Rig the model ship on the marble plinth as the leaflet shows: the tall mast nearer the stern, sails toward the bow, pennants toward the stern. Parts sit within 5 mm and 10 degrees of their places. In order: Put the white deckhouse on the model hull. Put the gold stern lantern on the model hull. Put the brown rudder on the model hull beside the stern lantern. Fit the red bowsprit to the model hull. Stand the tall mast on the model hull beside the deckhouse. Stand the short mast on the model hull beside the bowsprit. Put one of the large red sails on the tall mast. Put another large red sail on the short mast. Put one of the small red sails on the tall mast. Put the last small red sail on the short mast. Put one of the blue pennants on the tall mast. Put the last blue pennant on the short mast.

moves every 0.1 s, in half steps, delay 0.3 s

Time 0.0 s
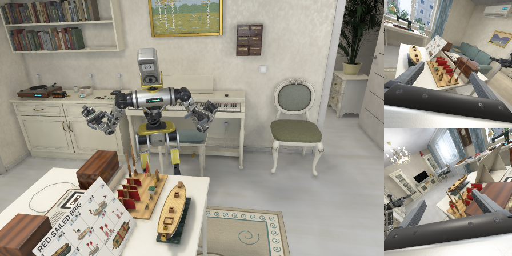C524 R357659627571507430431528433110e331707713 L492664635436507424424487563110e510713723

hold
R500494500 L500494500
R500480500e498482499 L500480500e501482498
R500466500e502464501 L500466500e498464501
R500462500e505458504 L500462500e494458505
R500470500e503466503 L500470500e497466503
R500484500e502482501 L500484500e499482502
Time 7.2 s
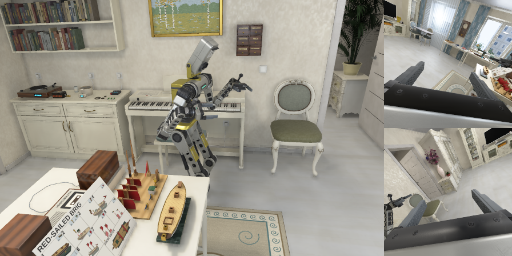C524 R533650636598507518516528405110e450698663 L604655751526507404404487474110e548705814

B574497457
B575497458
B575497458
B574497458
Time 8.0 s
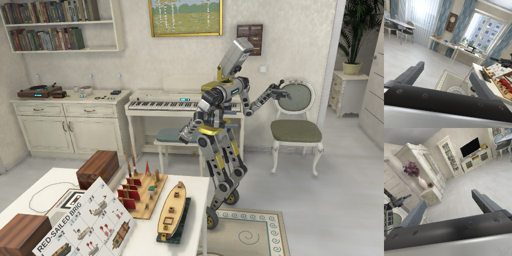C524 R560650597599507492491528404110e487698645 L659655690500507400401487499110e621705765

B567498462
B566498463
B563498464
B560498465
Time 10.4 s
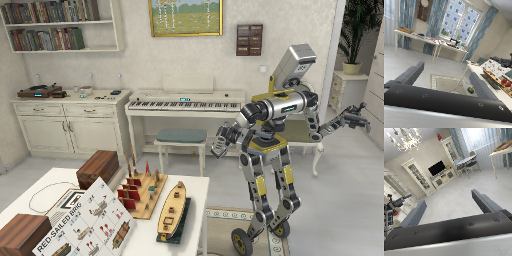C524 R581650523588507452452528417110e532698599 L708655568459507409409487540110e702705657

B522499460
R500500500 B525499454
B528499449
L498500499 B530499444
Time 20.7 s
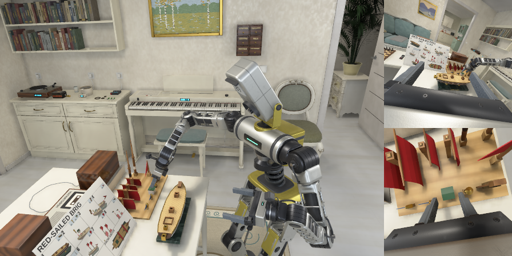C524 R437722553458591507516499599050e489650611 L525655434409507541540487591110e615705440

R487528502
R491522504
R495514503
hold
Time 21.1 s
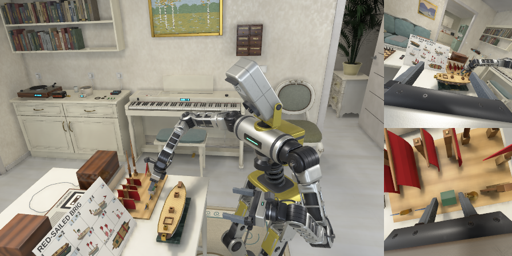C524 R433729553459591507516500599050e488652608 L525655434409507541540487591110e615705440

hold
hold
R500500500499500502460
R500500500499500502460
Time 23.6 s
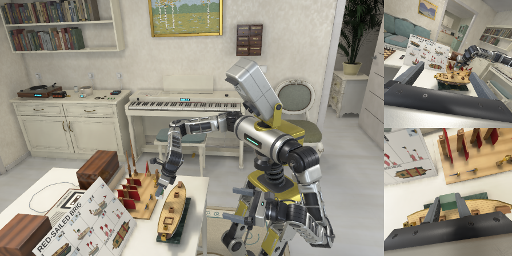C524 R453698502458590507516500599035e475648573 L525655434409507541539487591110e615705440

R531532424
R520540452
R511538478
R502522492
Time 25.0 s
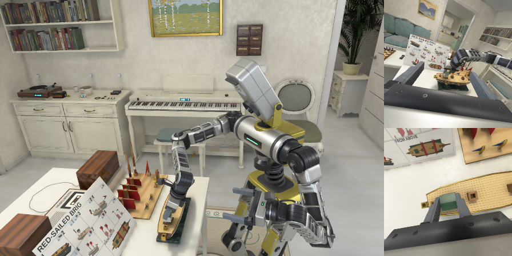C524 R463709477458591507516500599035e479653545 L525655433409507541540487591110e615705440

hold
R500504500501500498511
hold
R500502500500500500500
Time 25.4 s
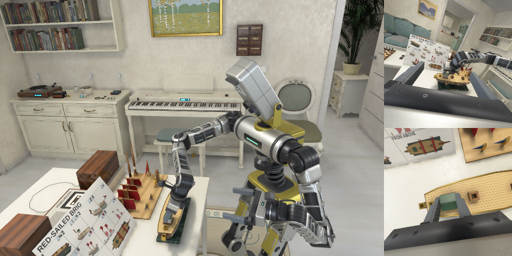C524 R463711477458590507516500599035e479654545 L525655434409507541540487591110e615705440

hold
hold
hold
R504478499
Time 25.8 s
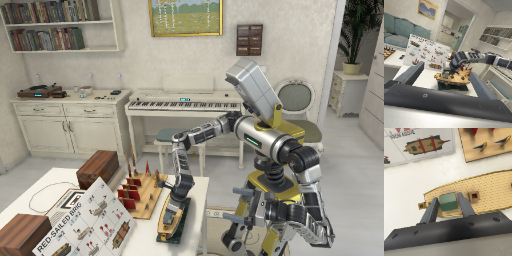C524 R464711477458591507516500599046e480654545 L525655434409507541540487591110e615705440

R506456502
R505450512
R500452529
R494456557
R489462582500500500488
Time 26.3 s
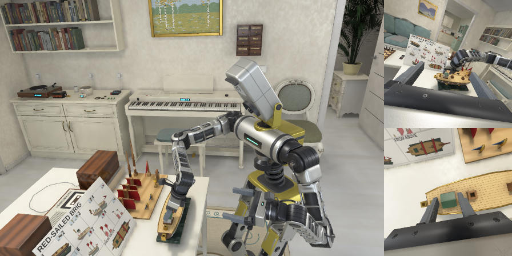C524 R464705477458591507516500599046e478651546 L525655433409507541540487591110e615705440

R482476597
R479490602
R478502604
R478510604
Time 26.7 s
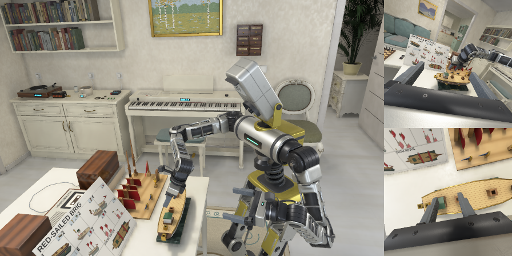C524 R463696491458590506516500599033e475647562 L525655434409507541540487591110e615705440

R477514602e517492599
R475516601
R475518601
R475520601
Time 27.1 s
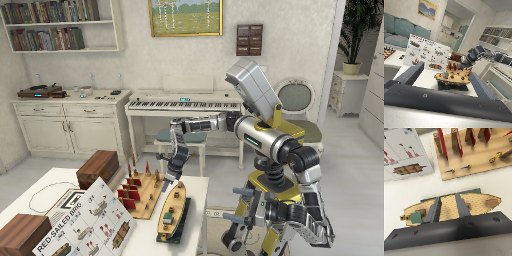C524 R457697514458591507516500599034e477646585 L525655434409507541540487591110e615705440

R475520601
R475522601
R473526598
R472532596
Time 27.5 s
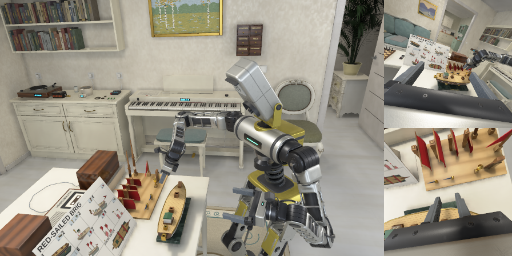C524 R452700533458591507516500599034e483646601 L525655434409507541540487591110e615705440

R470540587
R472548573
R478546548
R483536522
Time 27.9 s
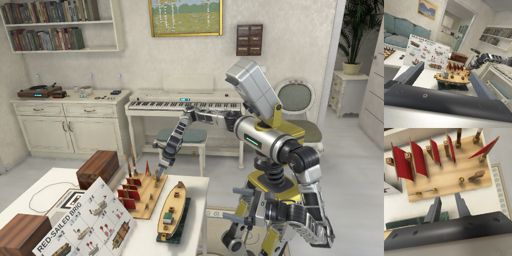C524 R446706555458591507516500599034e494644618 L525655434409507541540487591110e615705440

R491520508
hold
hold
hold
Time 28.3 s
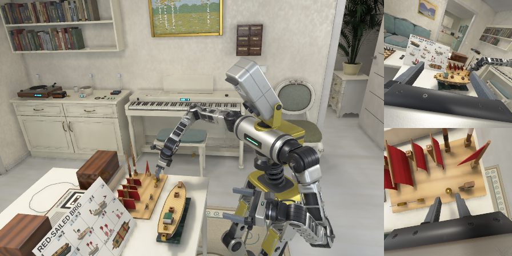C524 R441716566458591507516500599034e498645622 L525655434409507541540487591110e615705440

hold
R491514502
R484528504
R482536503e489506488
R482534503e486502485
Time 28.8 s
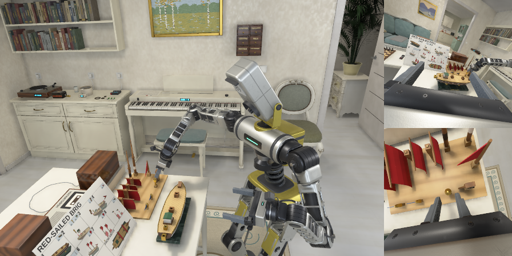C524 R441717566458591507516500599034e498645622 L525655434409507541540487591110e615705440

R485528502e487506486
R489522501
R495514503
hold
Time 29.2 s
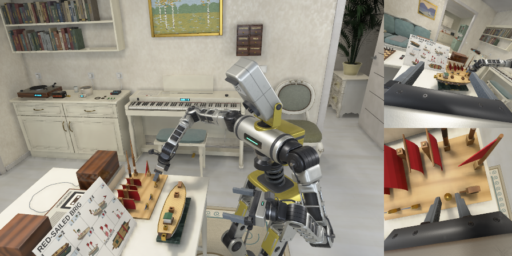C524 R437724567458591507516500599034e496646620 L525655434409507541540487591110e615705440

hold
R500500500501500498466
hold
hold
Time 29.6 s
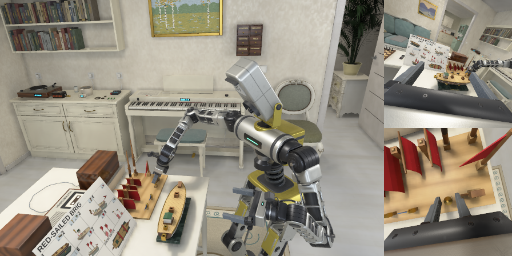C524 R436727567458591507516500599034e495647619 L525655434409507541540487591110e615705440

hold
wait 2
R500482500
R501462496
R504446485
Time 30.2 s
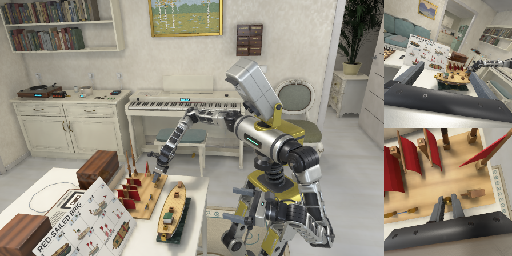C524 R436727567459591507516499599018e495647618 L525655434409507541540487591110e615705440

R509438469
R514440444
R520448418
R522456404
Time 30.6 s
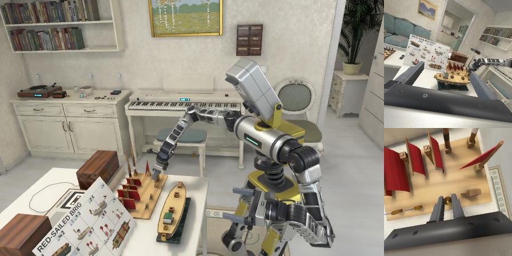C524 R436720566459591507516500599018e496645619 L525655434409507541540487591110e615705440

R522462402
R523466400e454500430
R525468399e455494424
R525468399
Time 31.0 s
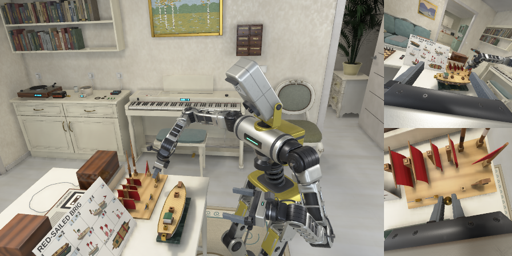C524 R440708550459591507516499599018e489646612 L525655433409507541539487591110e615705440

R525470401
R525472399
R525472399
R525474399499500502500
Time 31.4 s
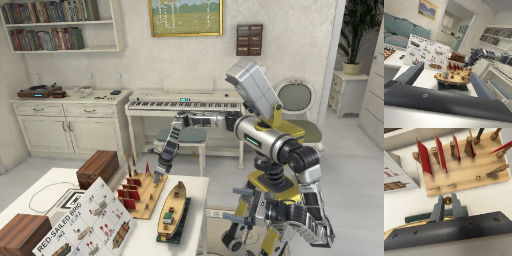C524 R447699525459591507516499599018e478645590 L525655434409507541539487591110e615705440

R525476399
R528480398
R526482395
R526490395
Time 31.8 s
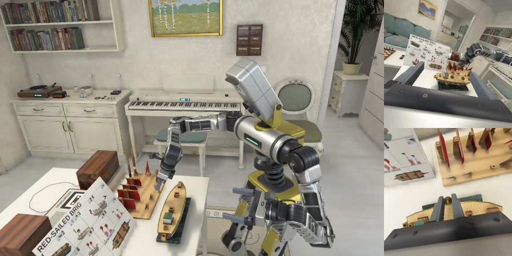C524 R452694506459591507516499599018e475645574 L525655434409507541539487591110e615705440

R526502397
R523522407
R520538418
R513544448
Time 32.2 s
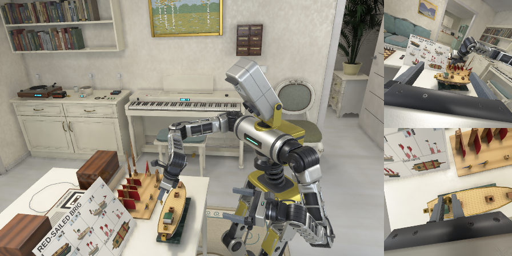C524 R458691483459591508516499599018e476644551 L525655434409507541539487591110e615705440

R505540474
R500524492
R501508498
hold
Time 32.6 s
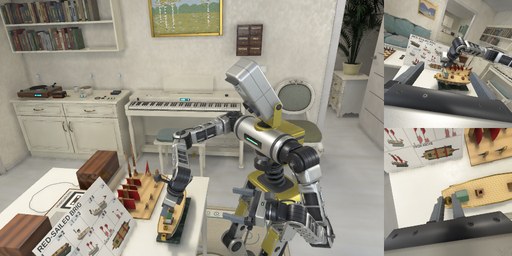C524 R462697466458591508516499599018e482647534 L525656433409507541539487591110e615705440

hold
hold
R499508504
R499518504
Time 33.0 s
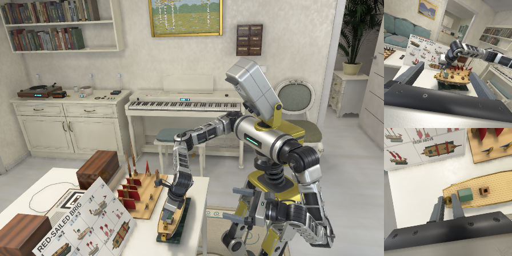C524 R463700465458591507516500599018e483648533 L525655434409507541540487591110e615705440

R499520502
R499518502
R500520500
R498520499
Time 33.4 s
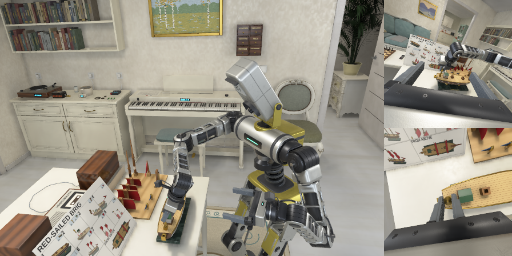C524 R463703465458591507516499599018e483649534 L525655434409507541540487591110e615705440

hold
hold
hold
R500506500500500500512
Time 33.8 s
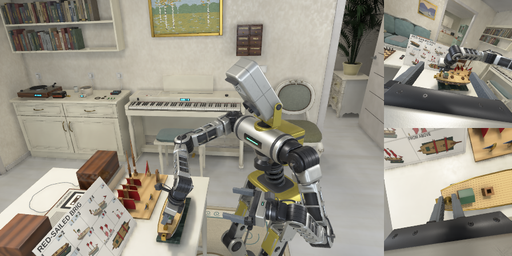C524 R462706465458590507516500599018e484651534 L525655434409507541540487591110e615705440

hold
hold
R502500501
hold
R500500500
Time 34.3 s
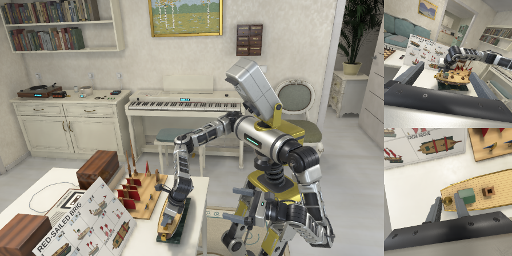C524 R462707465458590507516499599030e484651533 L525656433409507541540487591110e615705440

hold
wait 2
R504478499
R506456500
R504446514
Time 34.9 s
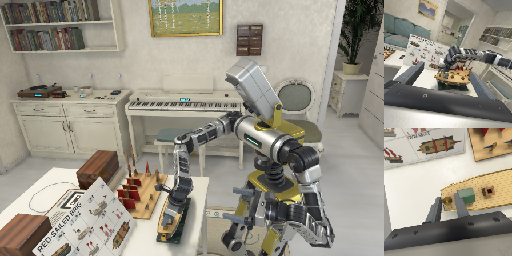C524 R462707465458590507516500599030e484651534 L525655434409507541540487591110e615705440

R501448532
R495454559502500501500
R490462585e469476578
R487474600502500501500
